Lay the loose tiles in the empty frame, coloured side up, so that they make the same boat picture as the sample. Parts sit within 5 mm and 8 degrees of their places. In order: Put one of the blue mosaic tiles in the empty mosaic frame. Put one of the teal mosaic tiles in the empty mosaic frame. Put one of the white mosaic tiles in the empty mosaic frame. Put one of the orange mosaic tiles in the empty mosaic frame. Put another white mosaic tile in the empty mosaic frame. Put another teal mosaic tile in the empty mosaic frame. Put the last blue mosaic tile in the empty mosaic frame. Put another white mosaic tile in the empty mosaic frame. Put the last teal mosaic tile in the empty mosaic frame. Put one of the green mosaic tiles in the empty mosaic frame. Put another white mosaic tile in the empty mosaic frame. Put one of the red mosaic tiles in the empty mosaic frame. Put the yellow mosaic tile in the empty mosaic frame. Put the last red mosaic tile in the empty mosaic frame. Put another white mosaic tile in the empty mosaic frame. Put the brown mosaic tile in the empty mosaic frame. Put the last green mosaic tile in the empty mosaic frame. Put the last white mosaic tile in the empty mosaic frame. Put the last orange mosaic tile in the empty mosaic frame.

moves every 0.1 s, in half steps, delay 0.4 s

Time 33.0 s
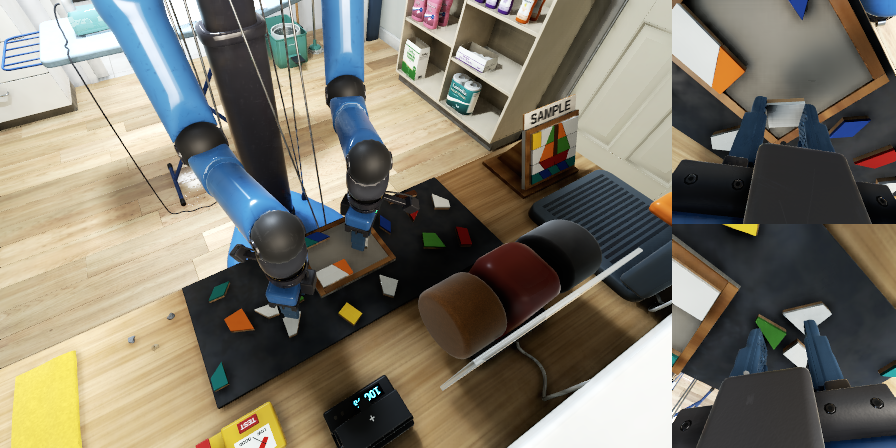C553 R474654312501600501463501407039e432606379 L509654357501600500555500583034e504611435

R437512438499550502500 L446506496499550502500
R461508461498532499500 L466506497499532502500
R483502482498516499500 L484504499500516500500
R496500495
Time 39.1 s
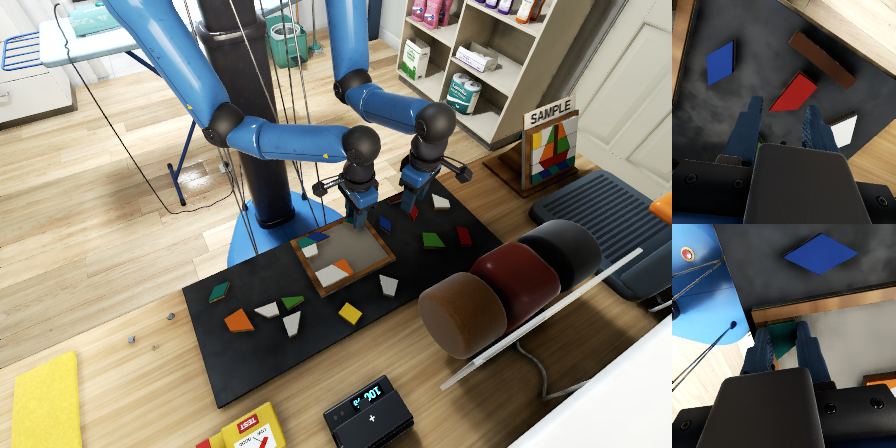C553 R513661377500600500550500413030e439612406 L548654386500600500566500575041e511616454

hold
hold
R500486500 L500496500500500500494
R502474497500502500522
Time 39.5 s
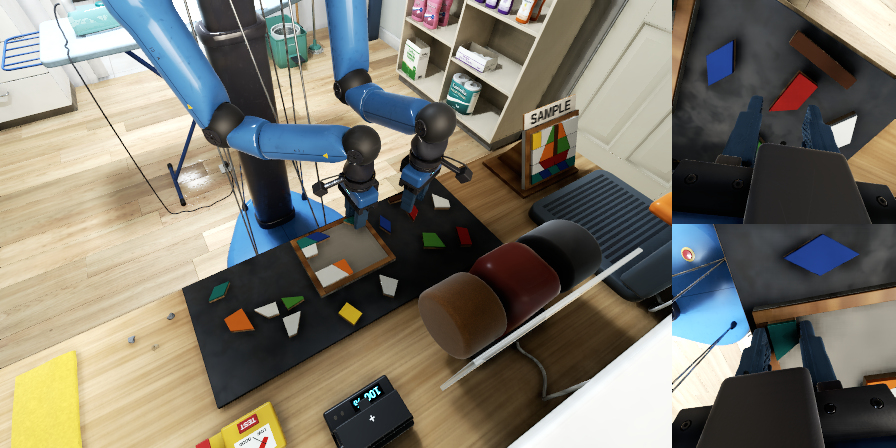C553 R513661377500600500550500413032e439612406 L548654386500600500566500575041e511616454

R506470483500510500500
R514474464500520500500 L498498499
R525482435500536500500 L490498493
R536488411500550500500 L480500487
R543498397500558500500 L465504480
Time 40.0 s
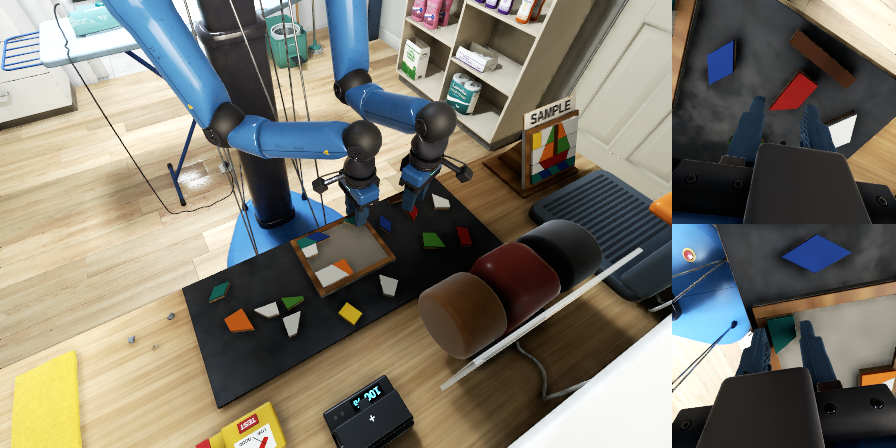C553 R514657376500600500547500412032e441611405 L548654386500600500566500575035e511616453

R542506391500560500500 L455508473
R539510395500558500500 L450510470
R538512403498554499500 L450512470
R529510426498542499500 L459512478
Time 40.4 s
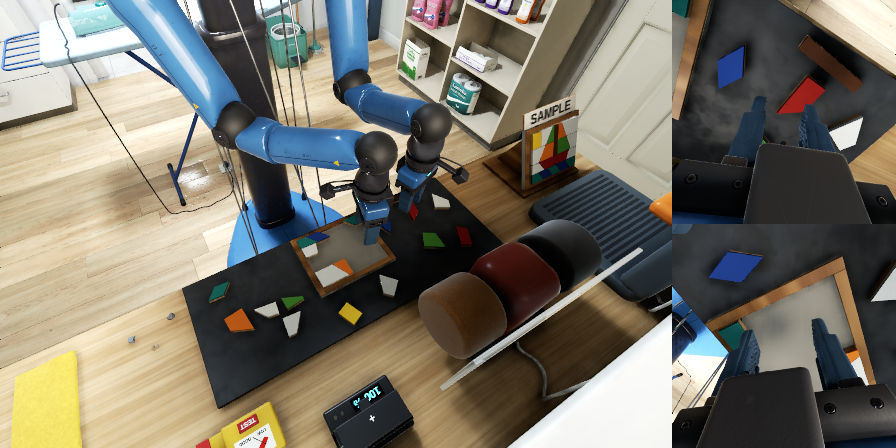C553 R521654357500600500513500401054e451604395 L544654383500600500566500575035e511616453

R519508453498526499500 L474510488
R510504478498512499500 L487504494
hold
hold
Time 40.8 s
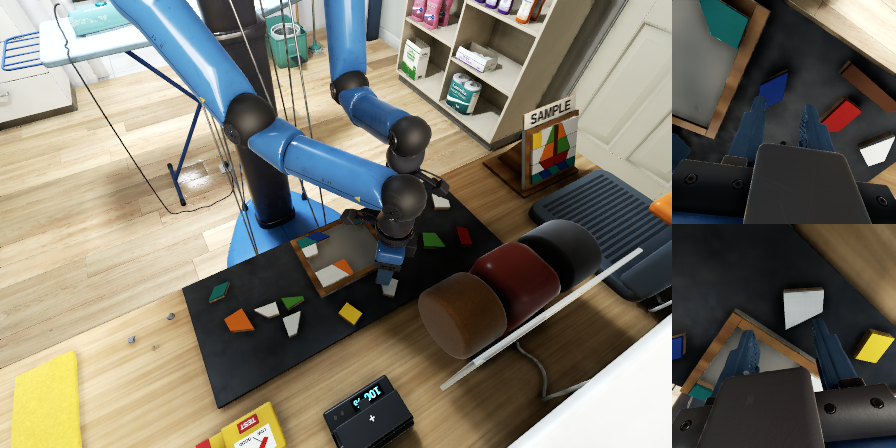C553 R529657335500600501471501404054e463590381 L533657377500600500566500575035e509616451

hold
R502506501 L500506500
R502514501 L502512501
R500516500 L501518503
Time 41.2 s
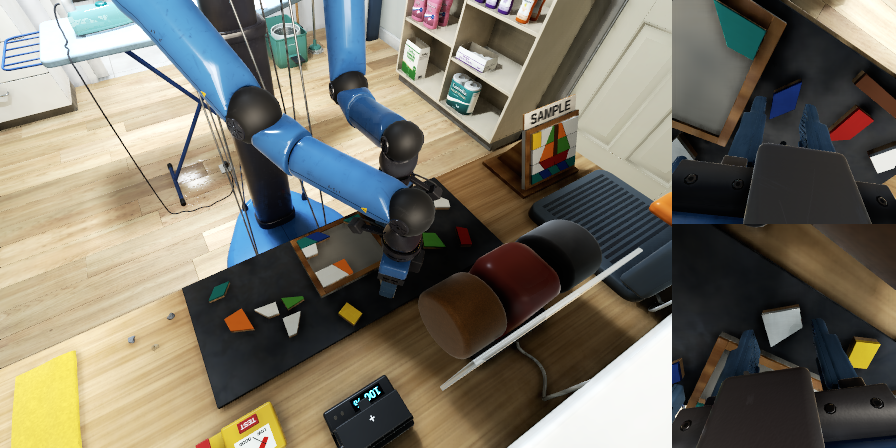C553 R530657334500600500468500405054e465587379 L532657376500600500566500575035e508616451

R499518502 L500518500
R499516502 L500516500
R499512502 L500512500
R500506500 L500508500
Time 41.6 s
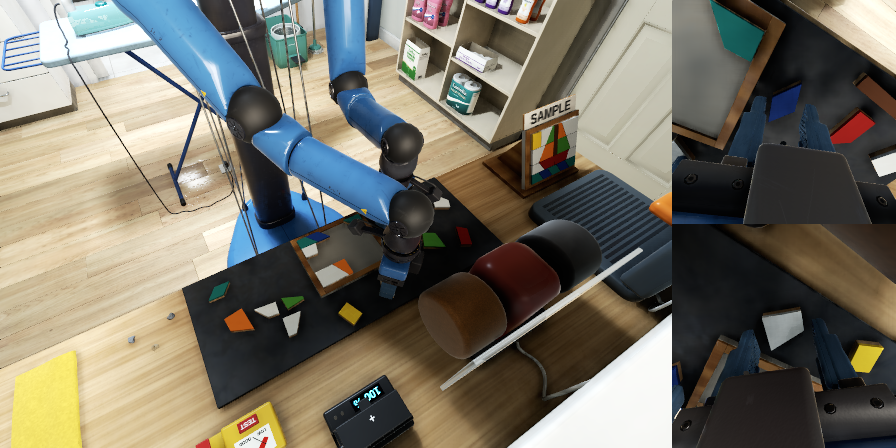C553 R530660334500600500469500405054e465587378 L532660376500600500566500575035e508616451

R500502500
hold
R500500500500500500481 L500500500500500500485
hold
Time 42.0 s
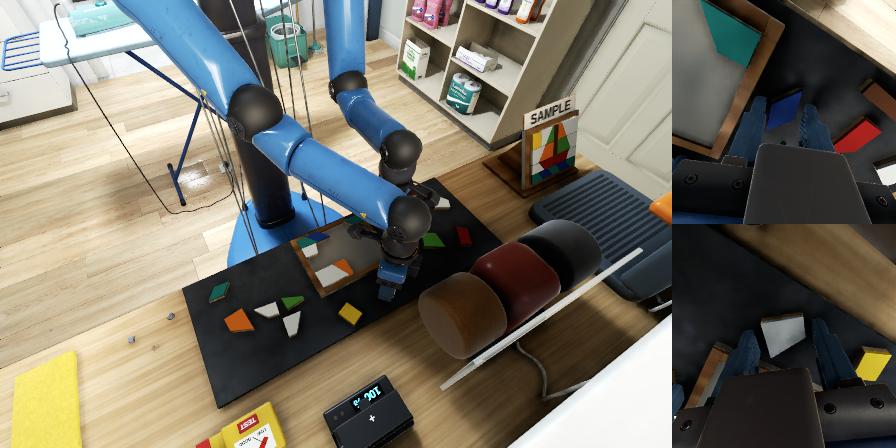C553 R530663334500600500469500405054e466586378 L532663376500600500566500575035e508616452

hold
hold
hold
hold
R500500500500500500494
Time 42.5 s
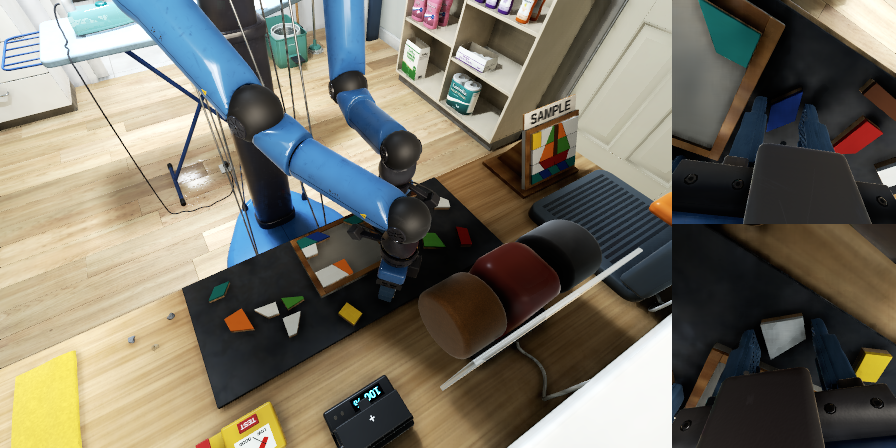C553 R530663334500600500469500405040e466586378 L532663376500600500566500575025e508616452

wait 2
R500484500 L499484502
R497468501500504500500 L499468502
R491464503500516500500 L498464499
R481466507499530502500 L498466499
R469474511499552502500 L500476500
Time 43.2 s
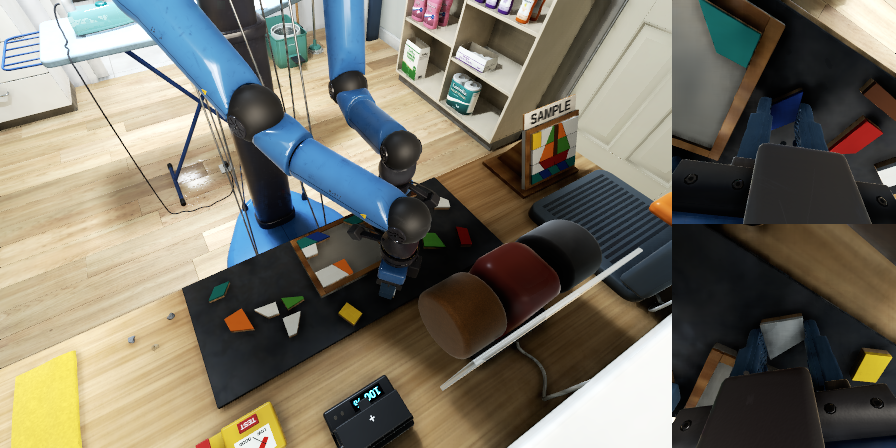C553 R530661334500600500468500405039e466586378 L532661377500600500566500575025e508616452

R457484515500574500500 L500486500
R449494517502586501500
R446498517502590501500
R448500519500590500500
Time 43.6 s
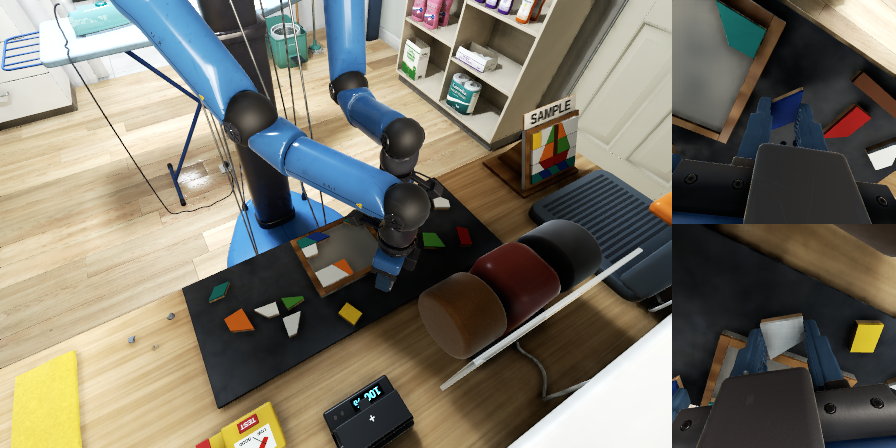C553 R525654336500600499440500420039e461593381 L532655376500600500566500575025e509616450

R448500519500590500500
R446500517502592501500
R446502517502592501500
R448502519500590500500
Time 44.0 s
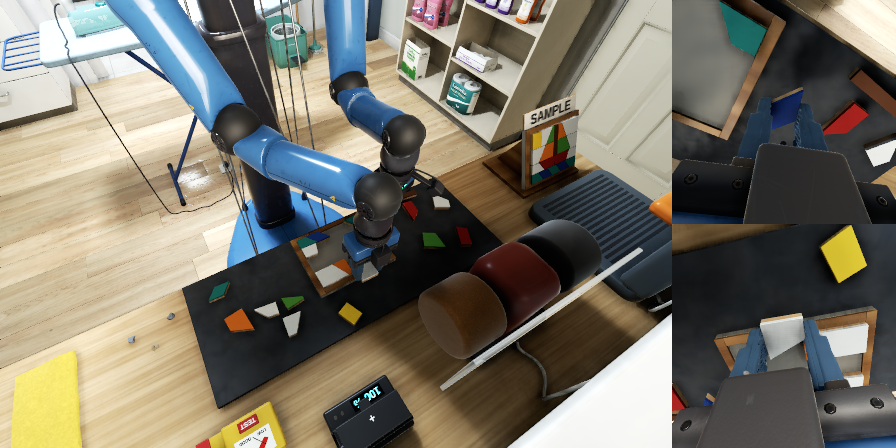C553 R513654340500600500403500476039e451602386 L532654376500600500566500575025e509616450

R448504519500590500500
R449506517499588502500
R454508516501580503500
R465506513502562501500
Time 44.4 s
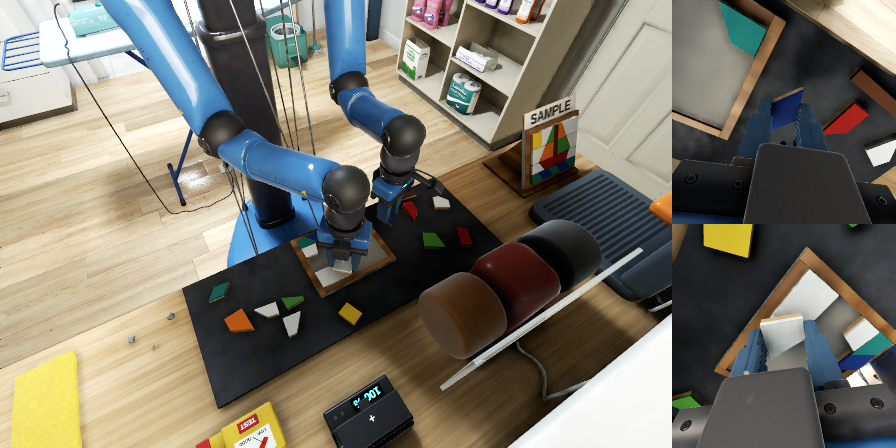C553 R503654343501600500407500537039e441609392 L532654376500600500566500575025e509616450

R477504509500540500500
R489502502500520500500
hold
R500500500
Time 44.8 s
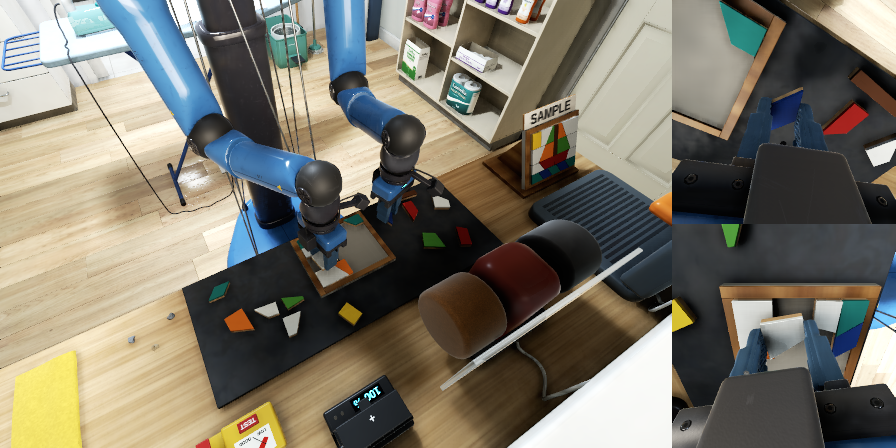C553 R493655347500600500443500582039e433613397 L532654376500600500566500575025e509616450

hold
hold
R500504500
R500508500
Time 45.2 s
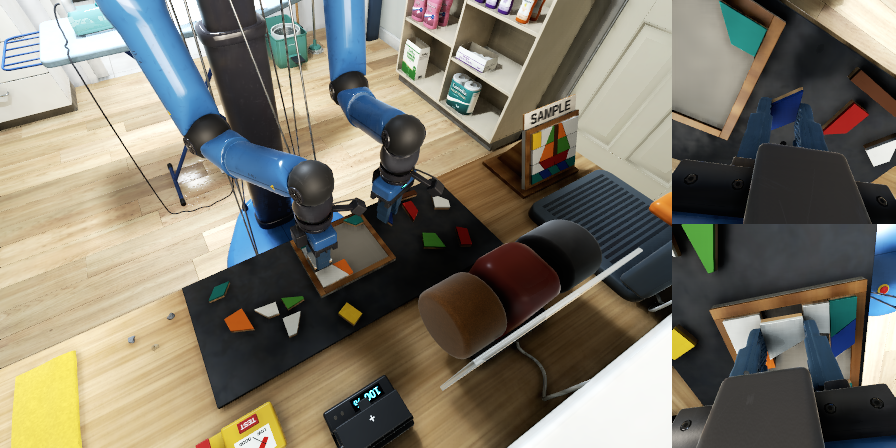C553 R492656347500600501451500587039e432613397 L532654376500600500566500575025e509616450

R500510500
R500512500
R500514500
R500512500
R499506497
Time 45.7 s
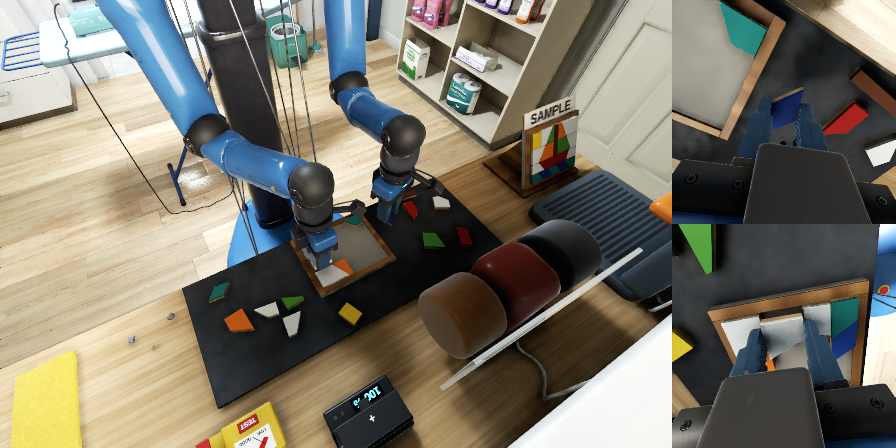C553 R492657347500600501451500587039e432613398 L532654376500600500566500575025e509616450

R499502497500500500514
R499500497500500500507
hold
hold
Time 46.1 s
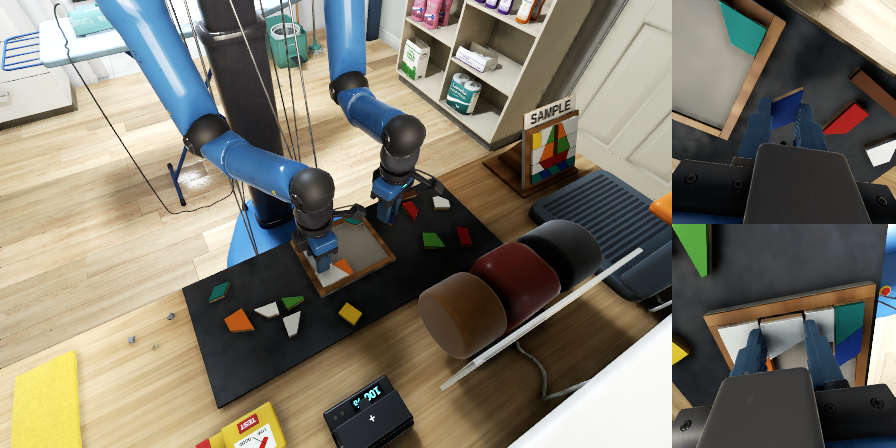C553 R492660347500600501451500587039e431613398 L532654376500600500566500575025e509616450

hold
hold
hold
hold
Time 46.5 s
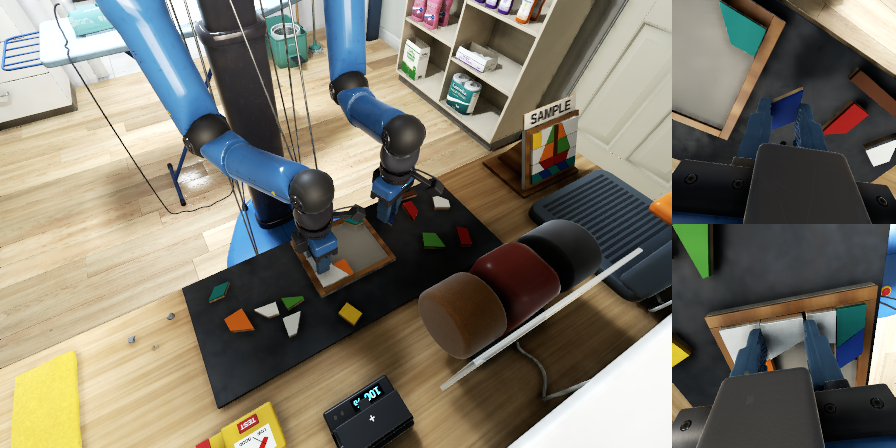C553 R492660346500600500451500587051e431613398 L532654376500600500566500575025e509616450

R500486500 L493498500500492500500
R497474501500498500493 L487496499501480498500
R484470495498492499500 L475496498501466498500
R464476489500484500500 L464498496500454500500
R438486482500470500500 L460500496500446500500
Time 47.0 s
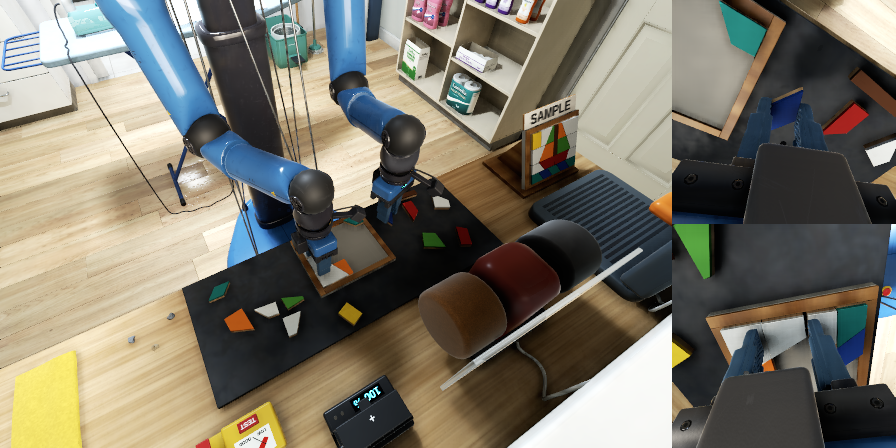C553 R492659346500600501451499587046e432613397 L531654376500600500564500576025e509616450

R414494475500458500500 L458498495500442500500
R401500469500454500500 L457498493500442500500
R397502467499452502500 L457500493500442500500
R395504468499450502500 L458502495500442500500
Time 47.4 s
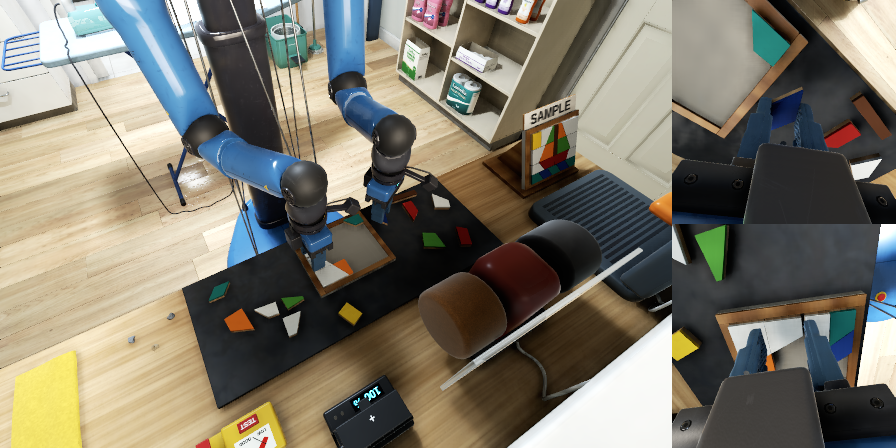C553 R484654344500600500439500580039e428614398 L525654375500600500536500593025e507616450

R395506468500450500500 L460502496500442500500
R399510468499450502500 L461504494499444502500
R408514469499454502500 L464506493499450502500
R431514477499466502500 L472506496500462500500
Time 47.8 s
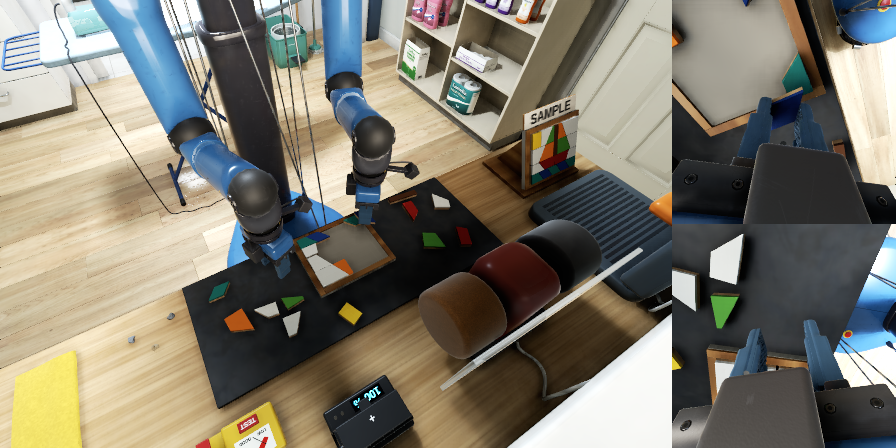C553 R464654338501600500417501556039e419616402 L516654374501600500497500600025e505616450

R454512487501478503500 L482506498500474500500
R478506493501490503500 L491502499500486500500
R495502497
R500500500
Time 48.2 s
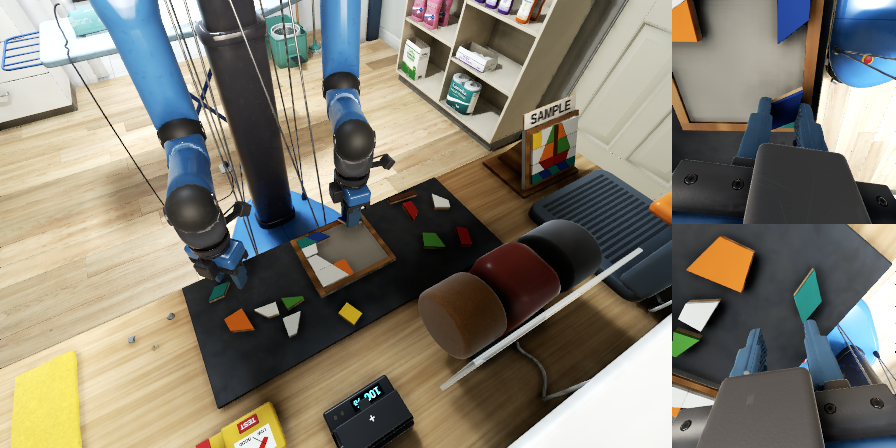C553 R443656331501600500403501524039e414617404 L508655373500600500459500591025e503616450

L502500501
hold
hold
R500504500500498500500 L500504500
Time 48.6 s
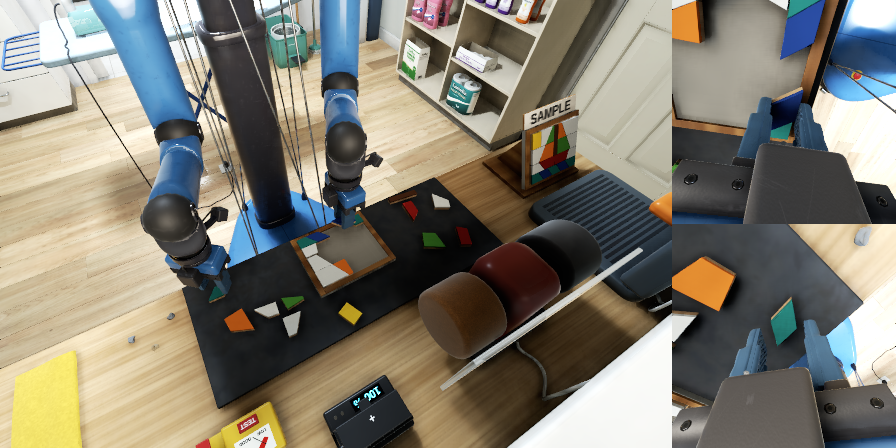C553 R439658330500600500401500517039e413617403 L506655373500600500450500587025e503616450

R501512498 L500508500
R501516498 L500510500
R500518500 L500512500
R499516502 L499512502
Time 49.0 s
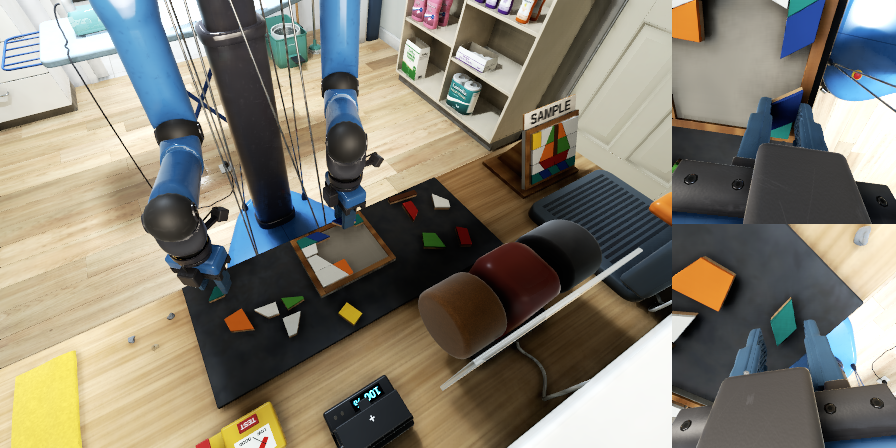C553 R439658330500600500401500516039e413617404 L506656373500600500451500587025e503616450

R500512500 L499510502
R500508500 L499506502
L501502503
hold
